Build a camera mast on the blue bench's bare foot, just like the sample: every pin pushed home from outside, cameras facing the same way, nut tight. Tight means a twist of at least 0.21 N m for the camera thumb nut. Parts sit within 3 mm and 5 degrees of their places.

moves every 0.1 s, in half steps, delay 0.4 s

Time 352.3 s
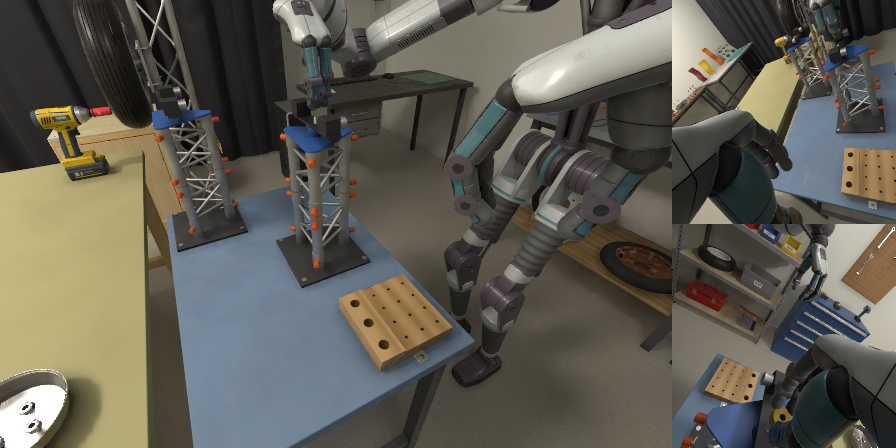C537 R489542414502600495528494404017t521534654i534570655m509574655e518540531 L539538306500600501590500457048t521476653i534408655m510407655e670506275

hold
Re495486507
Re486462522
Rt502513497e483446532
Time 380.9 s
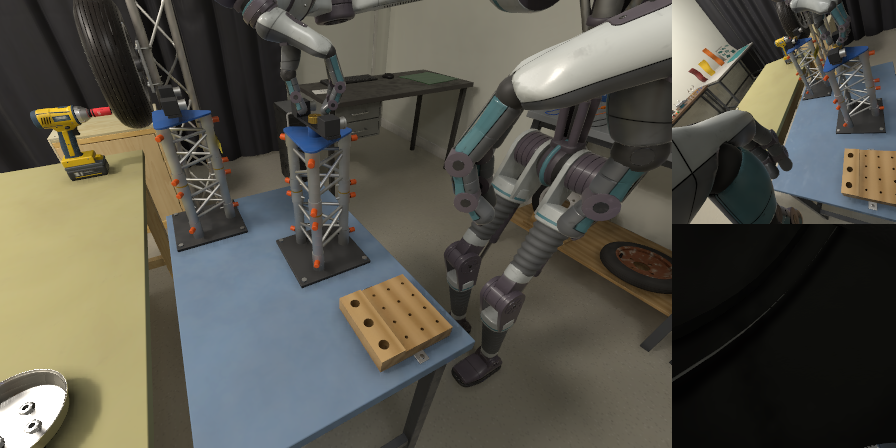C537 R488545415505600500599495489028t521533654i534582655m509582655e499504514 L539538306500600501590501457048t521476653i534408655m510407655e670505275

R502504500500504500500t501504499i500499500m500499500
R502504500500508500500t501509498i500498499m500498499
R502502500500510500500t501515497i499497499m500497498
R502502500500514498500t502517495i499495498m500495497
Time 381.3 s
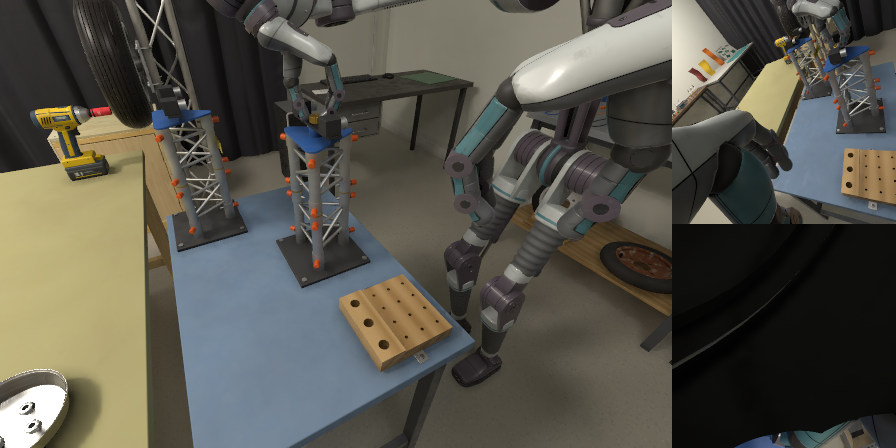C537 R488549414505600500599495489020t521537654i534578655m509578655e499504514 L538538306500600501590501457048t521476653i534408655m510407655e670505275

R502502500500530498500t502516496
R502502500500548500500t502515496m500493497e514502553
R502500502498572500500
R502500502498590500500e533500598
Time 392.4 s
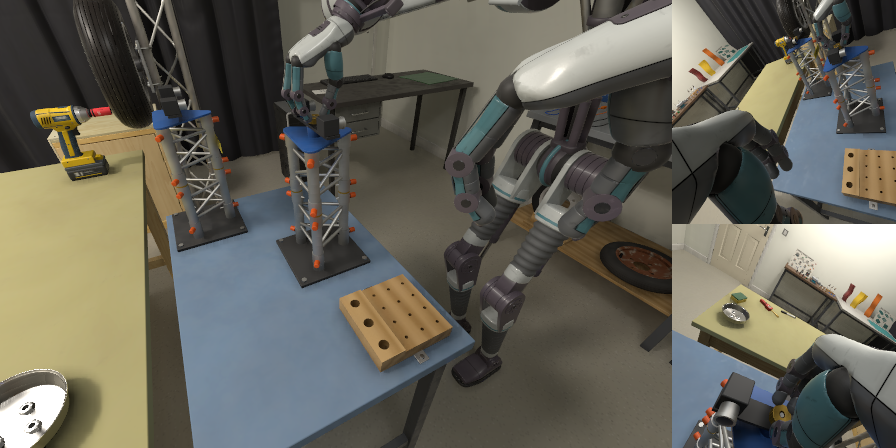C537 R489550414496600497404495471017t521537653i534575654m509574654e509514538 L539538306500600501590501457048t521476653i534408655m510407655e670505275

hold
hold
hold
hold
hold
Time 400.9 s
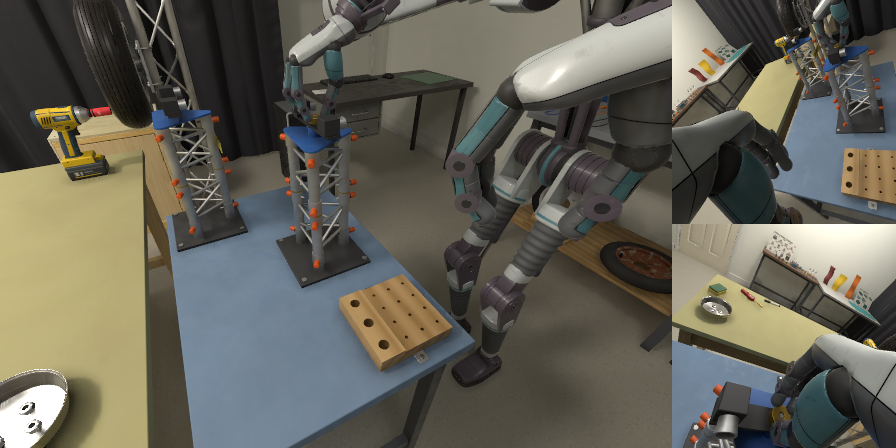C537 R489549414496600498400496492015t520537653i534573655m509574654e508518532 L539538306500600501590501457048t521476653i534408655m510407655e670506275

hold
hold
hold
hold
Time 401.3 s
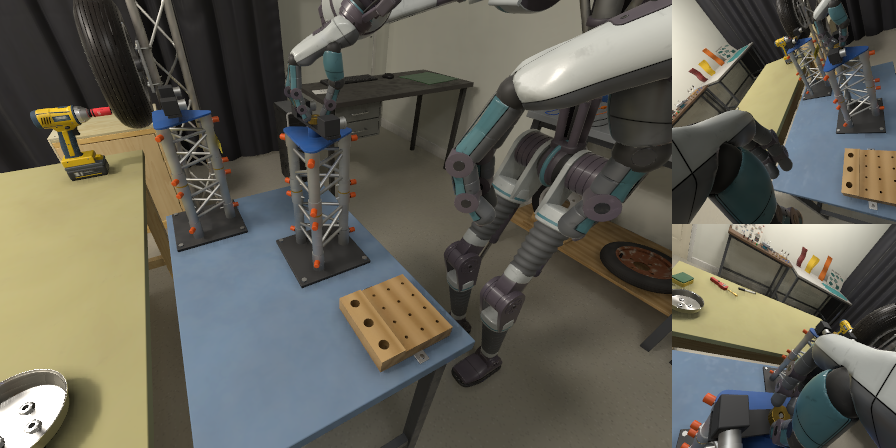C537 R489549414495600500400495506015t521537653i534573655m509573654e505518525 L539538306500600501590501457048t521476653i534408655m510407655e670505275

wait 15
Ri498491497m500497499
hold
hold
hold
hold
hold
hold
hold
hold
hold
hold
hold
R498504502t502508498i499495498m500498499
Rt500501500i500499500m500499500
R498498502t500499500i500501500m500501500
R498492502
R498486500i500501500m500502500e496480501
R500484500500496500500t500499500i500502500m500502500e495470507
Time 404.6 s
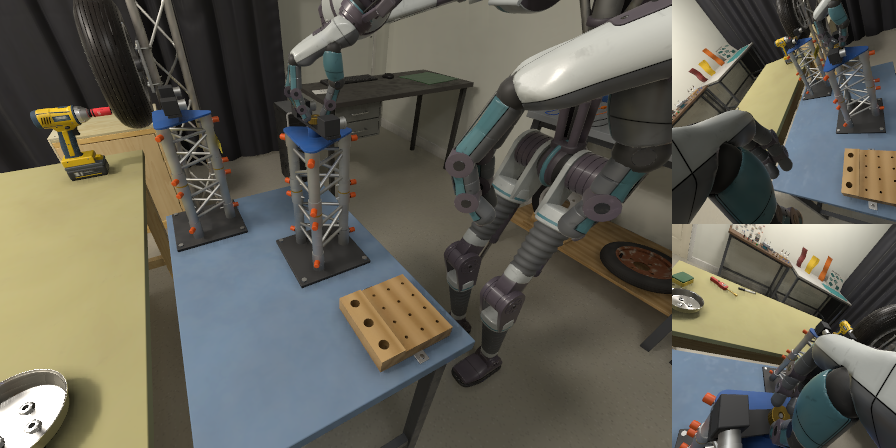C537 R488549414495600500400495506016t521537653i535573655m509573654e505518525 L539538306500600501590501457048t521476653i534408655m510407655e670505275

R500488500500478500500t500496500i500505500m500505500e501474529
R502500500500456500500i499509500m500506501e513482555
R500500502498428500500t500498500i499507500m500506501
R499498504498408500500t500501500
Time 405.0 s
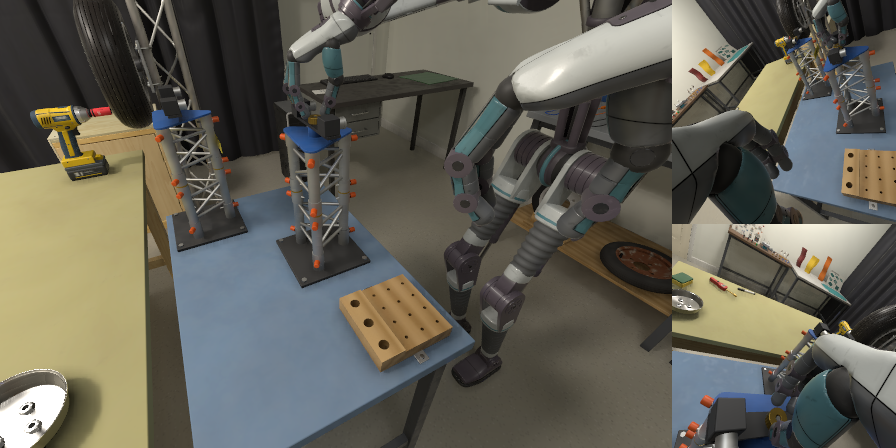C537 R488547414495600500400495506018t521536653i534574655m509575654e505516525 L538538306500600501590501457048t521476653i534408655m510407655e670505275

R499498506498406500500i500501499
R500498502496410499500e534472578
R498498500496416497500
R498498500496422497500e516460539
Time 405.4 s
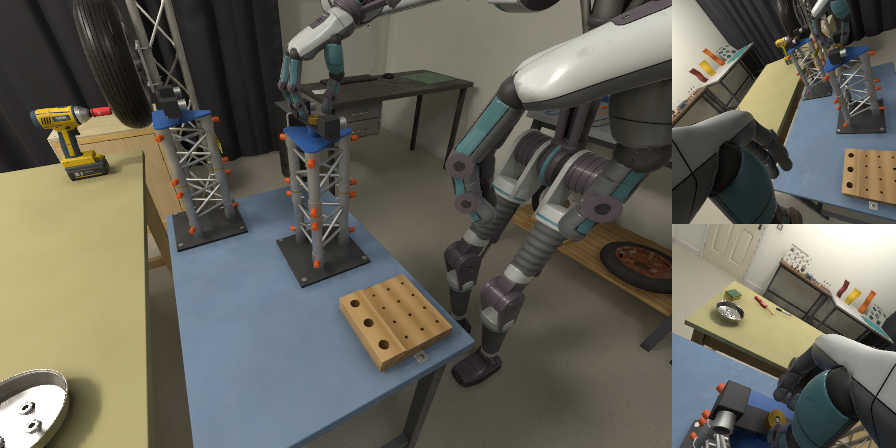C537 R488546414496600500406496465029t521532653i534582655m509581655e507511535 L539538306499600501590501457048t521476653i534408655m510407655e670505275

R498498500496426497500e504450523
R498498502496428497500
R498502502496430497500e493492491
R496498499498432498500
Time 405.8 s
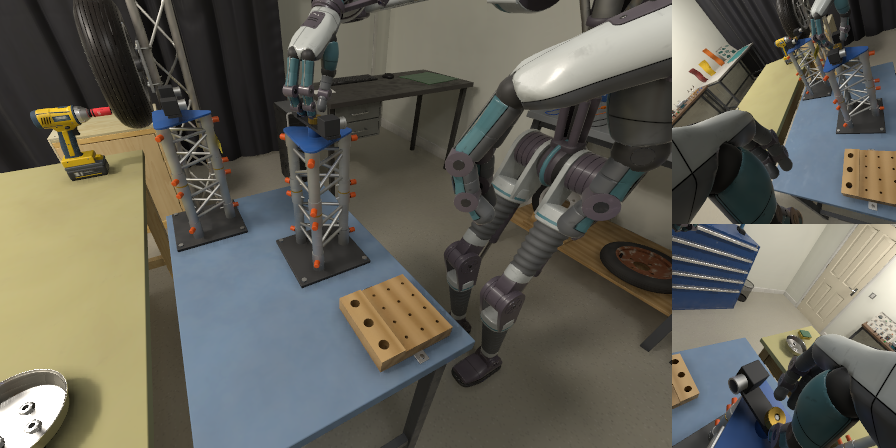C537 R489546414497600498448497415028t521534653i534583654m509582655e514505551 L539538306500600501590501457048t521476653i534408655m510407655e670505275

R496498499498428498500
R500502498501424496500
R500502498500418498500
R498500498500408498500e461512413
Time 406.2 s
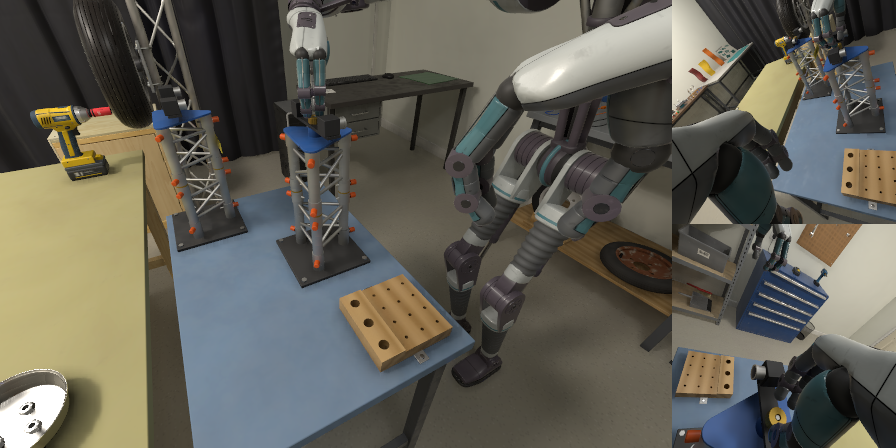C537 R489546414500600495499495400028t521534653i534583654m509582655e513498553 L539538306500600501590501457048t521476653i534408655m510407655e670505275

R498500498502400498500
R501498496502398498500
R501498496504402499500e465496389
R500500498504418501500
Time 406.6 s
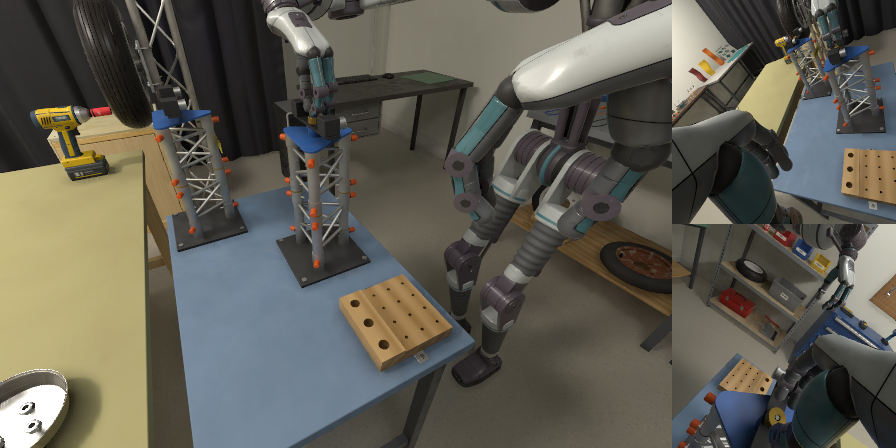C537 R489546415503600495555495417028t521534653i534583654m509582655e509502543 L539538306500600501590501457048t521476653i534408655m510407655e670505275

R500498498504442501500
R502500500504470499500
hold
hold
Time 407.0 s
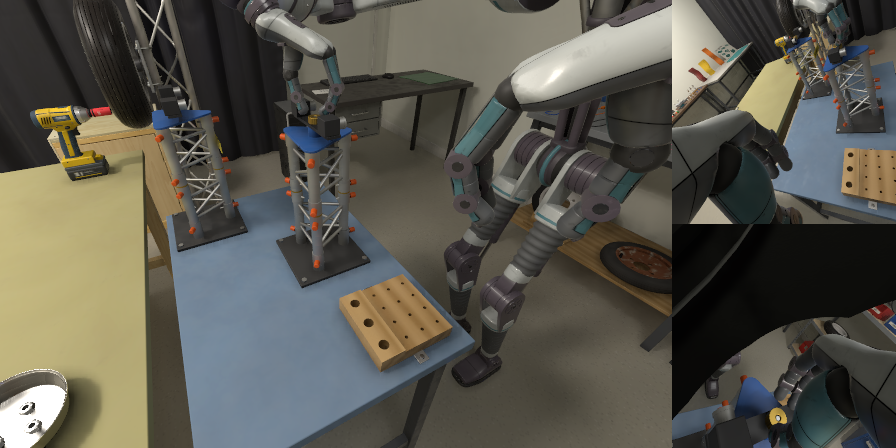C537 R488546414505600498598494481028t521534653i534583654m509582655e500503517 L538538306500600501590500457048t521476653i534408655m510407655e670505275

hold
R500512498t500503500i500499501m500497500
R500522498t500506500i500496501m500494500
R500520498i500495500e500502502
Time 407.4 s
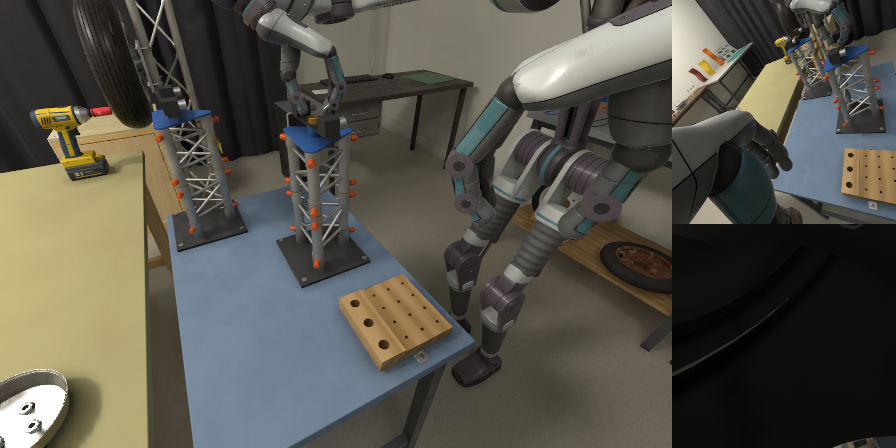C537 R489546415506600500600494494028t521534653i534583654m509582655e499503512 L539538306500600501590501457048t521476653i534408655m510407655e670505275

R500508500t500501500i500493500m500494500e500496502
R502502500500504500500i500493499m500494499
R502502500500508500500i500497500m500499500
R500502500500510500500t501508498i499499499m500498499
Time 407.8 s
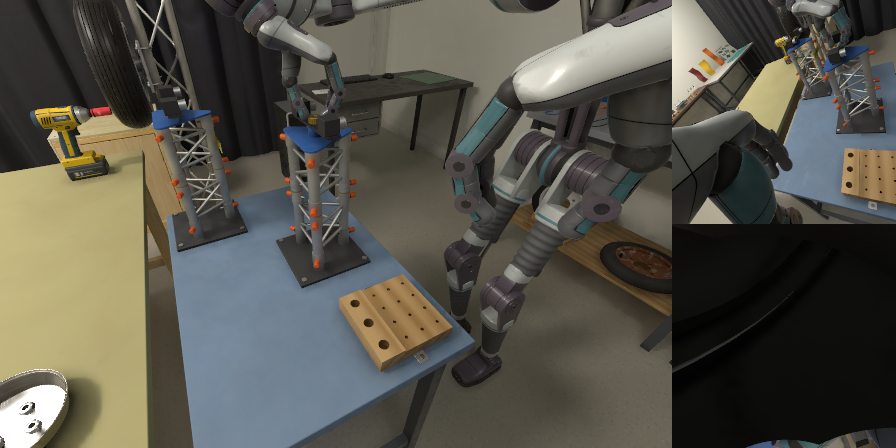C537 R489549414506600501600494494023t521536654i534581655m509578655e499504512 L539538306500600501590501457048t521476653i534408655m510407655e670505275

R498502500500514500500t502513497i499498499m500497498
R500502500500530500500t502514497i499497499m500496498
R502500500498550500500t501511498
R502500502498574502500t501511497i499495498e521502582
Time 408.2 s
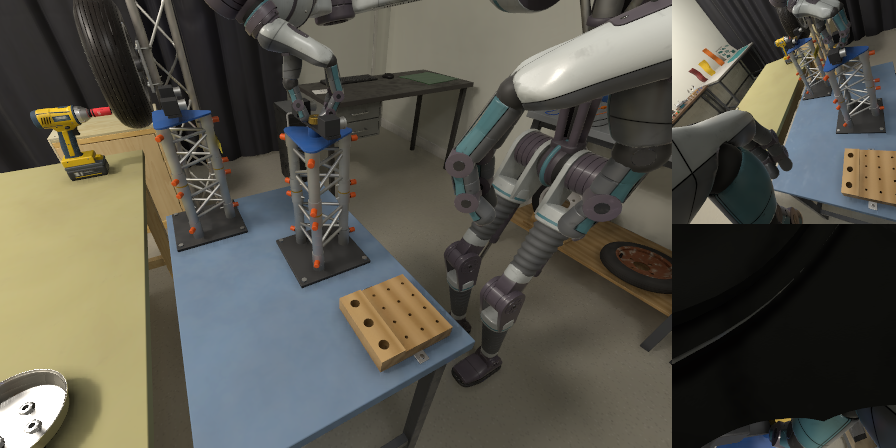C537 R489549414506600501599494490020t521535654i534576655m509575655e499504513 L539538306500600501590501457048t521476653i534408655m510407655e670505275

R502500502500592502500t501512497m499495498
R502500502498600500500t501513496i499494498e538494605
R500500500496598499500
R500500500496590501500
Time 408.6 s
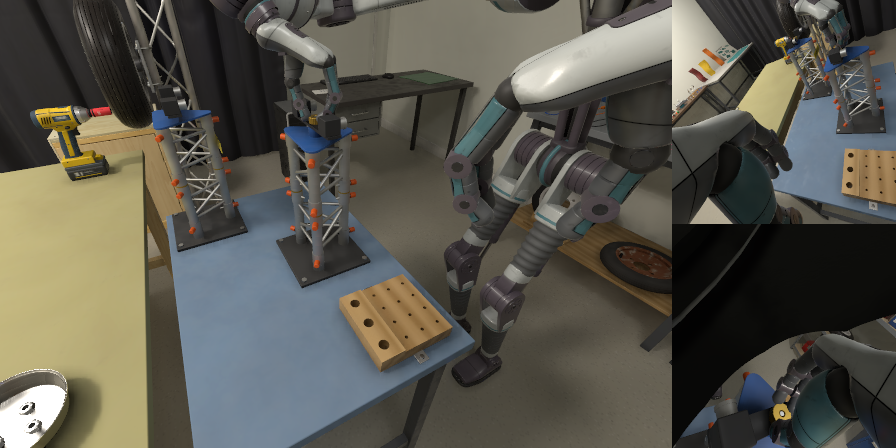C537 R489549414505600499592495462018t521538654i534577655m509575655e501505519 L538538306500600501590501457048t521476653i534408655m510407655e670505275

R502500500496582501500m500495498e533480572
R500500498496576501500
R500500498498572502500
R500498498498568502500e518500527
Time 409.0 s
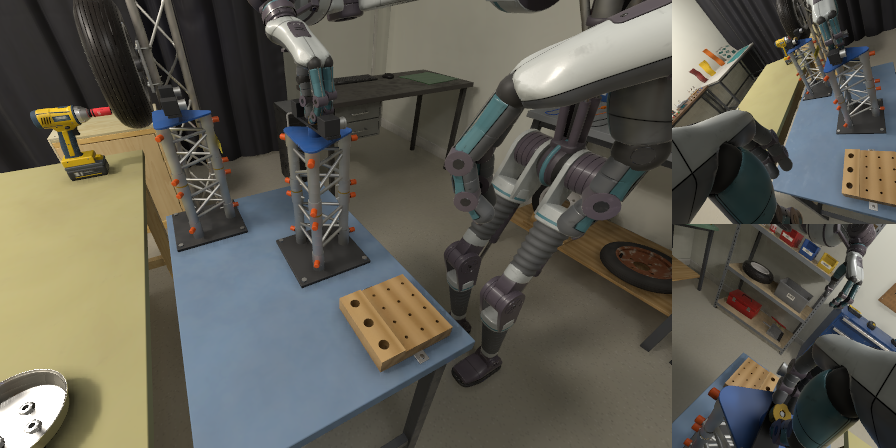C537 R489549414503600497543496410017t521538653i534577654m509575654e508503540 L539538306499600501590501457048t521476653i534408655m510407655e670505275

R500500498498568502500e516536513
R500500498498572502500e512564498
R500500498500574502500
R500500498502580502500
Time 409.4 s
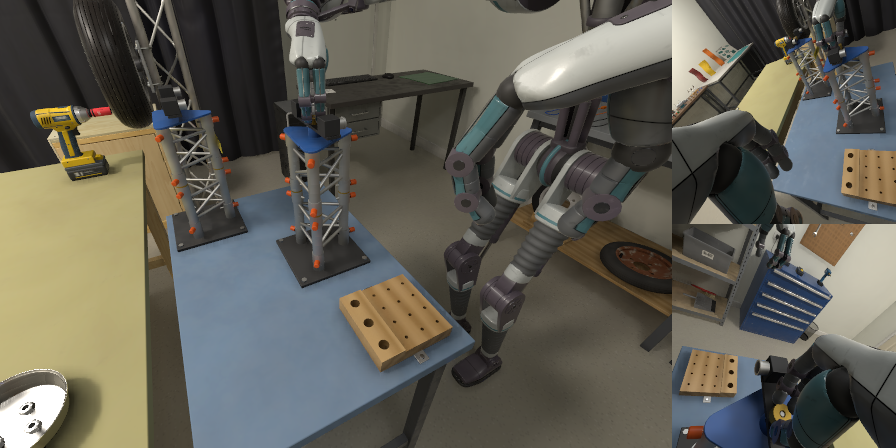C537 R489550414501600496482496402017t521538653i534576654m509575654e514500553 L539538306500600501590501457048t521476653i534408655m510407655e670505275

R498500498502588502500
R498500498502584502500
R498498498502570502500
R498498498502546502500
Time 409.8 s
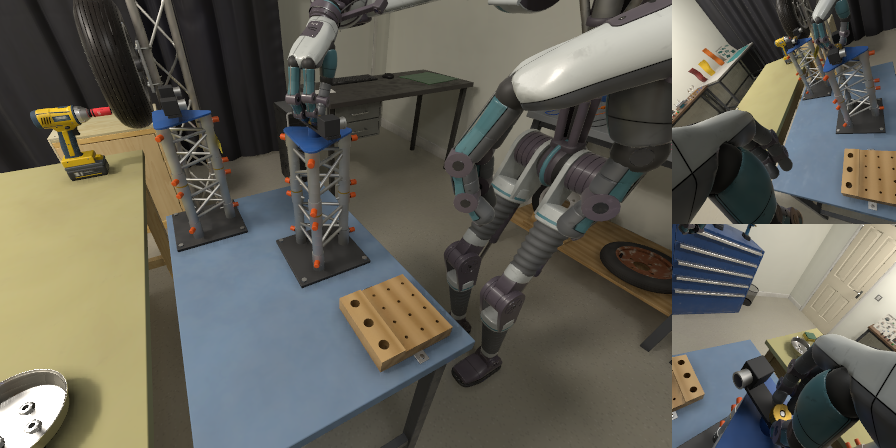C537 R489550414499600496432496427017t521538653i534576654m509575654e514510550 L539538306500600501590501457048t521476653i534408655m510407655e670505275

R498500500504520503500
R500500500504506503500
hold
Rt502509498i499496499m500497499
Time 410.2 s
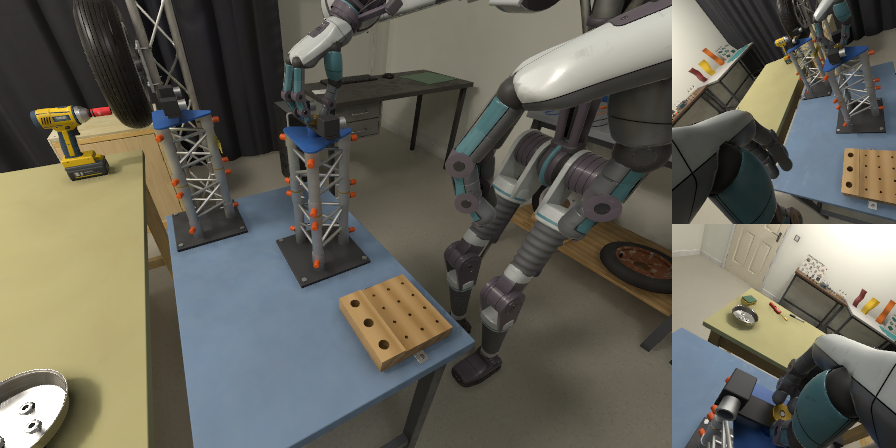C537 R489550414497600497406496467017t520538653i534576654m509575654e511515540 L539538306500600501590501457048t521476653i534408655m510407655e670505275

Rt502510498
Rt502511498m500496499
Rt502513497i499495498m500495498
Ri499494498
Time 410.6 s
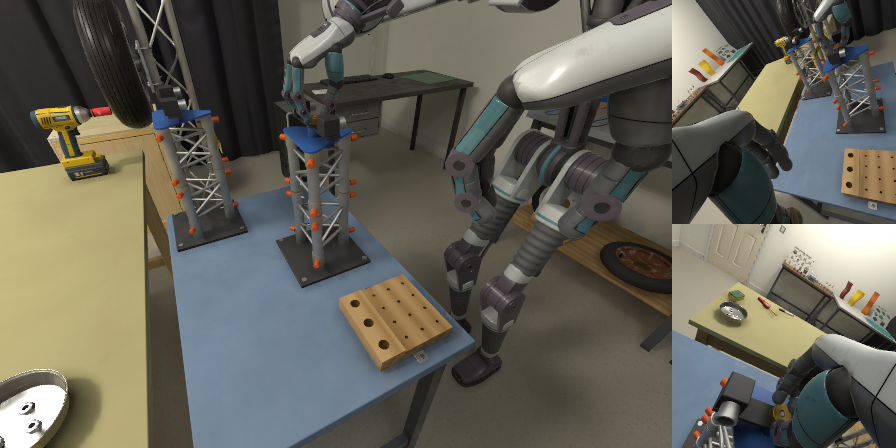C537 R489550414495600498404495472017t521538653i534576654m509575654e509516537 L539538306500600501590501457048t521476653i534408655m510407655e670505275

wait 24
R498500500t501508498i499497499m500497499
R496498499t500501500i500499500m500499500
R496494499t500499500i500501500m500501500
R498488500
R500484500t500500499i500501500m500502500
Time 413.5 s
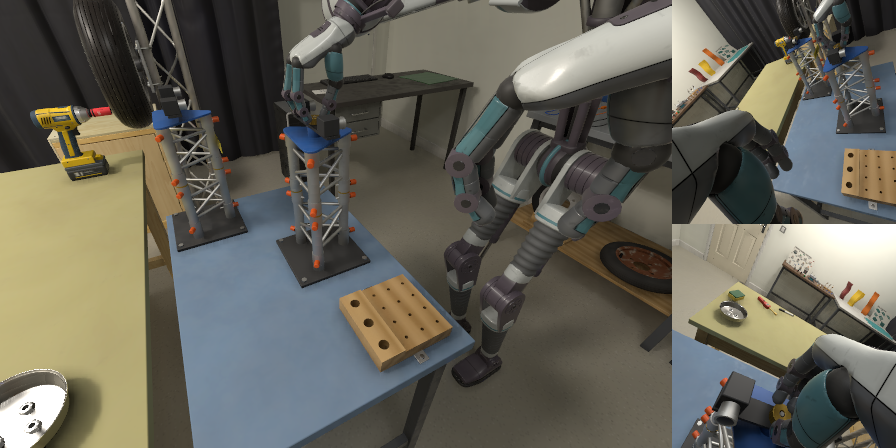C537 R489550414495600498404495472017t521538653i534576654m509575654e509516537 L539538306500600501590501457048t521476653i534408655m510407655e670505275

R500484500500496500500i500502500m500502500
R500490500500478500500t500497500i500505500m500506500
R500496500500456500500i500504500
R500500502500432498500t500498500e526476565
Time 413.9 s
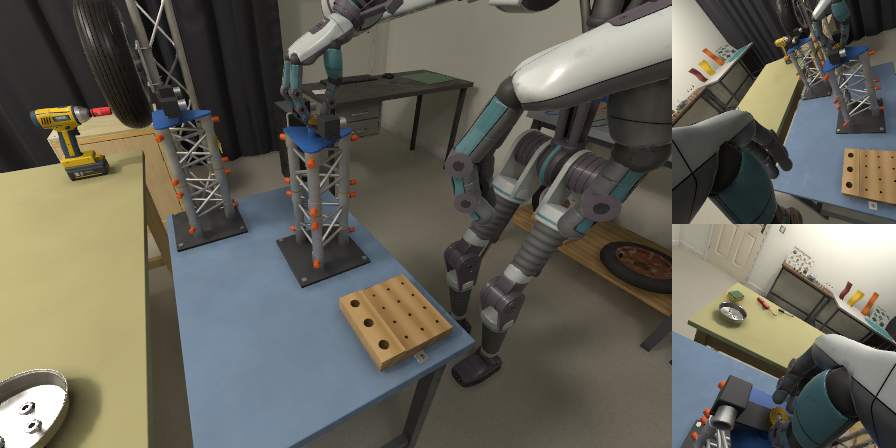C537 R488547414495600498404495472020t521536653i534577654m509576655e509515536 L539538306500600501590501457048t521476653i534408655m510407655e670505275

R502502502498416498500
R500500502496416499500e525464561
R500502502498422500500e511442544
R498498500498426498500e502434527
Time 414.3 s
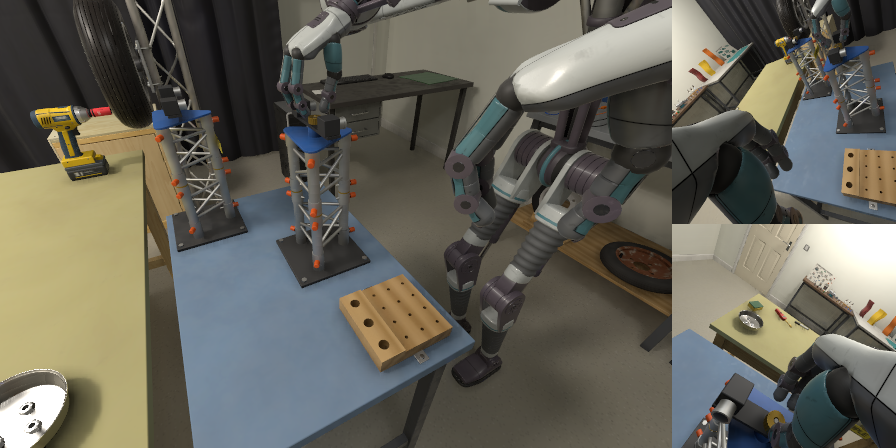C537 R488546413496600498413496450027t521534653i534581654m509581655e510513541 L539538306500600501590501457048t521476653i534408655m510407655e670505275

R496496499496430497500
R496500501496430497500
R498502502499430496500
R498500502501428496500
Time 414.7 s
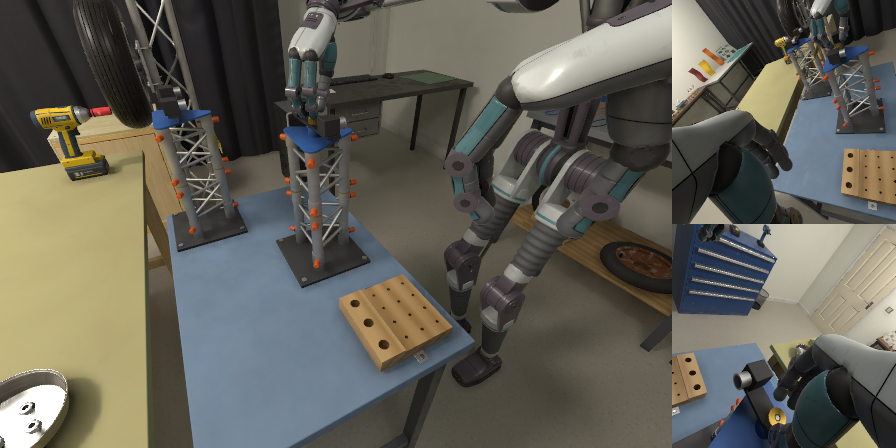C537 R489546414497600497458496409028t521534653i534582654m509582655e514504552 L539538306500600501590501457048t521476653i534408655m510407655e670505275

R498502500500422498500e474512449
R500502498500416498500
R501500496500408498500
R500500498502400498500
